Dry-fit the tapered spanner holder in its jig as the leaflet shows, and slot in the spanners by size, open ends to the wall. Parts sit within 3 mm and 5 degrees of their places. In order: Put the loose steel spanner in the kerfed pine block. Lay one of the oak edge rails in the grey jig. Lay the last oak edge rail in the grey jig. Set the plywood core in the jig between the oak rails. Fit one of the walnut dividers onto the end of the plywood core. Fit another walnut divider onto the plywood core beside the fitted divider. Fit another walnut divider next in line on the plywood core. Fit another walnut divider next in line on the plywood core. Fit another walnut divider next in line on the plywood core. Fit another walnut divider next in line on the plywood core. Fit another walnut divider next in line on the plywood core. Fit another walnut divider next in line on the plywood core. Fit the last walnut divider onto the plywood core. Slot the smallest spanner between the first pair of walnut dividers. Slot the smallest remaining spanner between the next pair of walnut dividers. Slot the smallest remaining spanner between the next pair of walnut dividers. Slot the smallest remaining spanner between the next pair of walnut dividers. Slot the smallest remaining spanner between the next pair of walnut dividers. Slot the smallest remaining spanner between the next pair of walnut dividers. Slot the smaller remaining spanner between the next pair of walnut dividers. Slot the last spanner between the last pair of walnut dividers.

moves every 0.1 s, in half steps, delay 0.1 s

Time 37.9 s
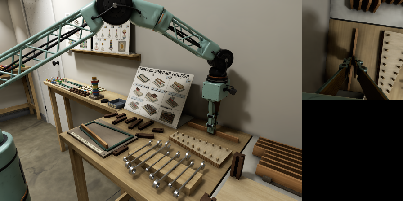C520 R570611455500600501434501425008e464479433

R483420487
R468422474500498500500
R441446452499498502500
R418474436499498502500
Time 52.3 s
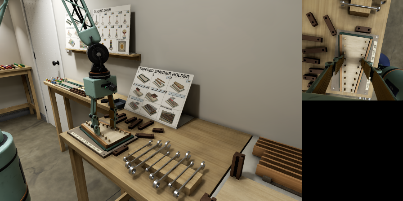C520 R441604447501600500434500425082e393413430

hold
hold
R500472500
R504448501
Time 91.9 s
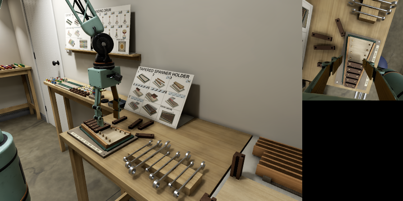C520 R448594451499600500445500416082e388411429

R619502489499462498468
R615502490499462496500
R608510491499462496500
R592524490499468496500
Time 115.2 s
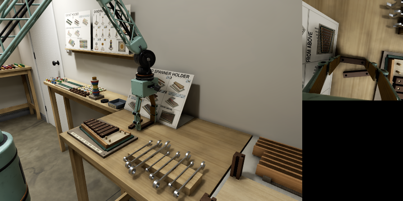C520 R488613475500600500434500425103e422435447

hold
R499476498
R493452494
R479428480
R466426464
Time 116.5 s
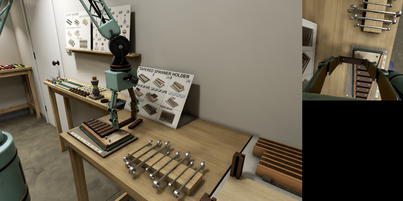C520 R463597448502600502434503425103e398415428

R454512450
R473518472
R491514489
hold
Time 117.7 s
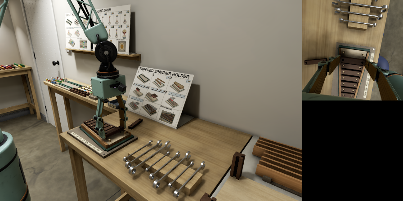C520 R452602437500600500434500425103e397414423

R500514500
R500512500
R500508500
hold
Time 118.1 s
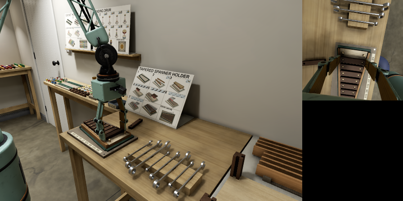C520 R452605437500600500434500425103e399415424

hold
R500502500500500500510
hold
hold
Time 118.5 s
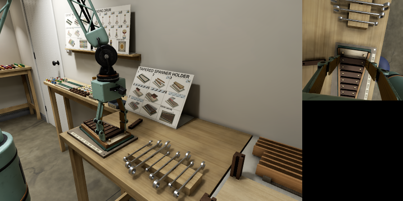C520 R452605437500600500434500425110e399415424

hold
hold
hold
R500478500
R503456505500498500500
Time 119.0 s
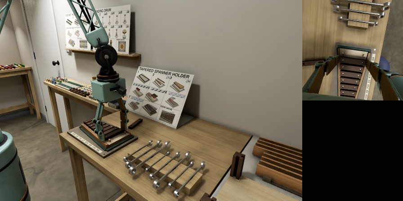C520 R452605437500600500434500425114e400415424

R515448529500494500500
R532460559500492500514
R544478583499488502500
R546492589499486502500
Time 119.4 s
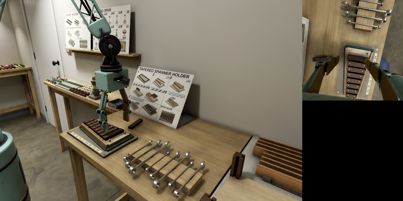C520 R456596445501600500437500422117e393412425

R549502594502486501500
R551504595502486499500
R549502594504484499500
R549510592504484499500
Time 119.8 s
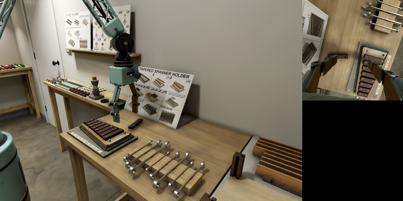C520 R466595464500600499445499416128e398417436

R541530578504488499500
R533550561503492497500
R519554536
R506540514505498497500
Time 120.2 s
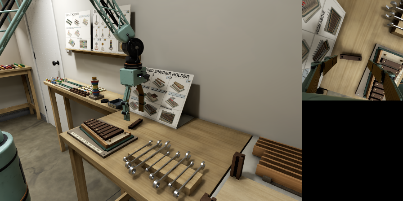C520 R474602479499600498452498412128e407424446

R499522502
hold
hold
hold
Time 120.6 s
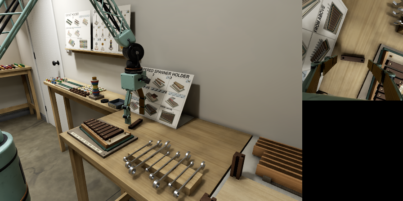C520 R474606480500600500453500412128e411427448

R502514501500500500500
R501528498
R502538499
R501534498
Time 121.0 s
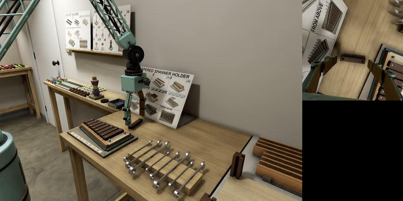C520 R474610480500600500453500412128e412428449

R500522500
hold
hold
R500500500500500500460
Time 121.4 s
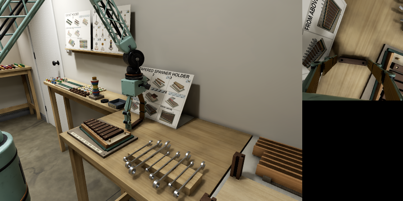C520 R474613479500600500453500412128e415431450

R500500500500500500460
R500500500500500500460
hold
R500500500500500500460
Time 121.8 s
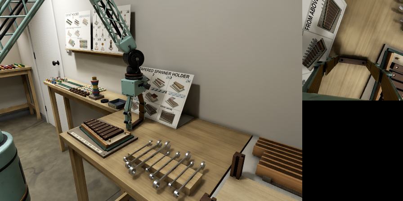C520 R474613479500600500453500412111e415431450

R500500500500500500490
R500500500500500500490
R500500500500500500490
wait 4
R499478498
R498454493
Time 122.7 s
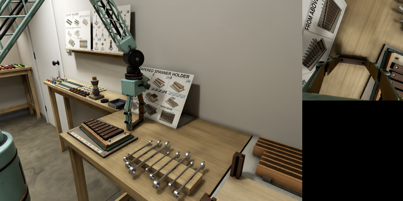C520 R474613479500600500453500412110e415431450

R490428476500502500500
R485426456500504500500
R475444431499508502500
R472472415499514502500
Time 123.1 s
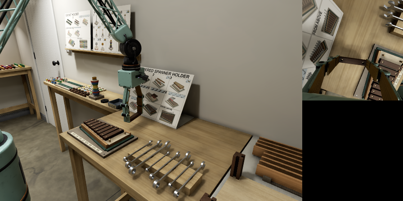C520 R472599473501600501451502413110e406423444

R468494404497516503500
R465498401498514501500
R465500401498514501500
R465502401498514501500
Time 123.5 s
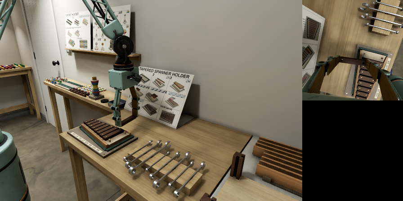C520 R465597454501600502442502418110e400417432

R468502406495514503500
R470506413495512503500
R478514438495508503500
R487518465496504501500
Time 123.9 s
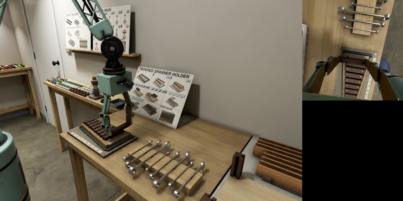C520 R459598435501600502435502424110e397414421

R497514489
hold
hold
hold
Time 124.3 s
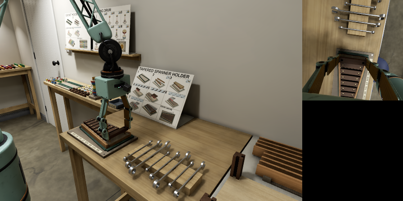C520 R458600432500600500434501425110e398414420

R500502500
R500506500
R501510498
R501512498
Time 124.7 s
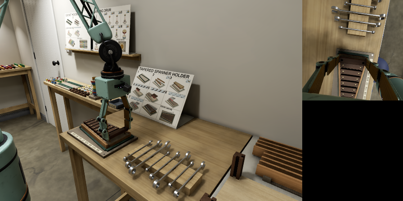C520 R458601432500600500434500425110e399414420

R500514500
R500516500
R500516500
R500514500
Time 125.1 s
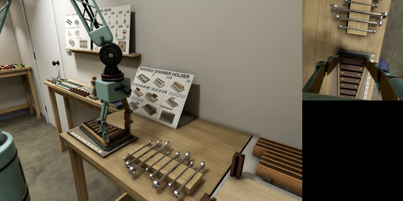C520 R458604432500600500434500425110e401416421

hold
hold
R500502500500500500510
hold
hold
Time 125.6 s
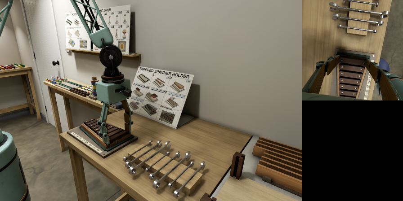C520 R458605432500600500434500425110e403417421

hold
hold
hold
R507476496
R517454490500502500500
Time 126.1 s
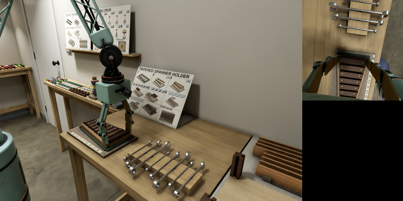C520 R458605432500600500434500425121e403417421

R530450483500518500500
R543470481500534500460
R553486475499548502460
R558492470500556500460
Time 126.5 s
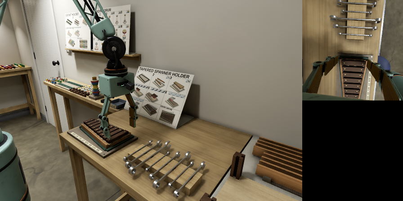C520 R463597429500600501426501433120e399414418

R565498468500558500460
R567500467498558499460
R570500463498558499460
R570500463499558498460
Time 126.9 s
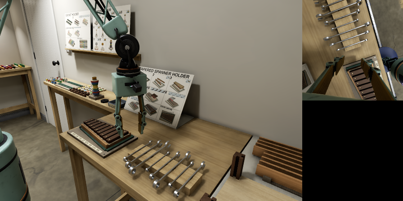C520 R476596423499600501405500468065e405418414

R570502463499558498465
R570502465499558498500
R572502464497558497500
R570500463497556497500
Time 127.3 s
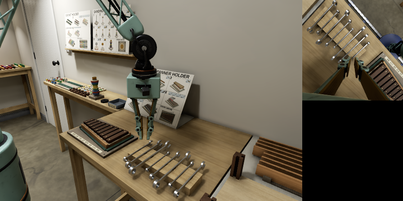C520 R491596416499600501401499511015e414423410

R565502466499556498500
R560502469499556498500
R548502476499552498500
R541504480499542498500
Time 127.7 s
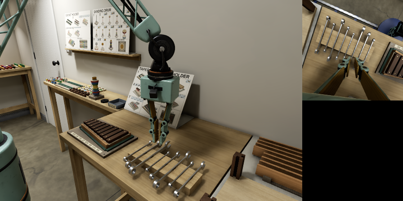C520 R504596408499600501413499550015e422428407

R532512482499524498500
R527518487
R514514494
hold
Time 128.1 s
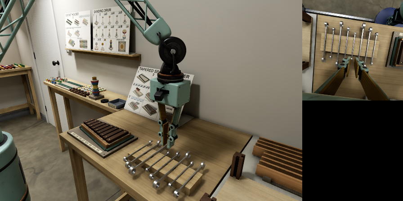C520 R512598405499600500425499566015e427432405

hold
R499498502499500498500
hold
hold
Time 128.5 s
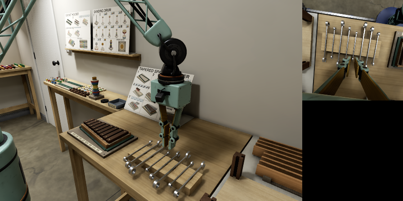C520 R512599404500600500425500566015e427432405

R500512500
R498524499
R500536500
R500538500
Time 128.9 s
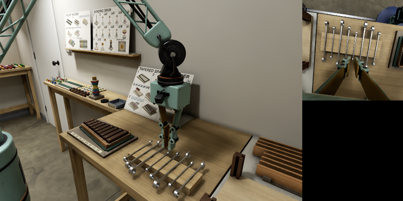C520 R512601405500600500425500566015e428433405

R499536502
R498528499
R498516499
hold
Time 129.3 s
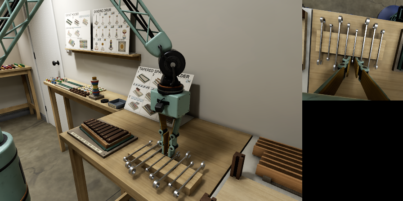C520 R512608405500600500425500566015e432437405

hold
R502498501500500500485
hold
hold
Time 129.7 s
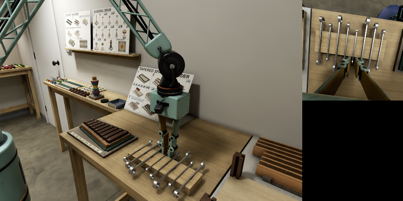C520 R512609405500600500425500566013e433437405

hold
hold
hold
R500474500
R495450503
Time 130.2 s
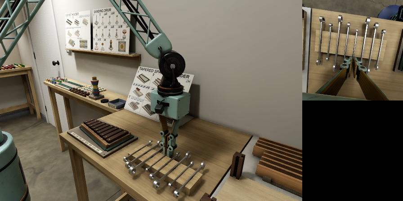C520 R512609405500600500425500566004e433437405

R473436524
R447448548
R426466565
R418482571
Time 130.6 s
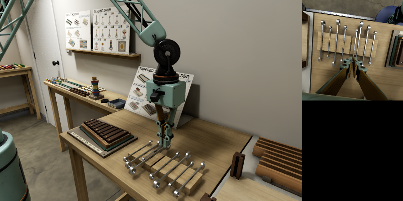C520 R507598409501600500425501566004e424429408

R417496575498500506500
R415498574
R415500574
R415500574
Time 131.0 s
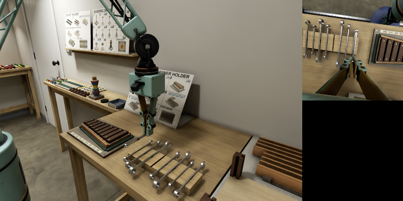C520 R490596424501600498425502566004e412422417

R415500574
R415500574500500506500
R415500574
R415502576
